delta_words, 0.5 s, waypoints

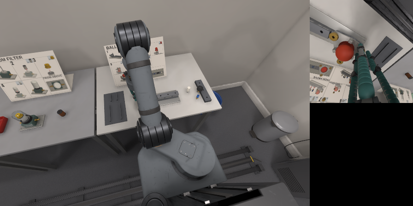R -103 726 480, 0 100 1, -6 1 -100, 30. Camera 842, 0 85 52, 100 0 0

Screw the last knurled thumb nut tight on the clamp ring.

R left 3 up 7 near 3 ccw 66 open 1
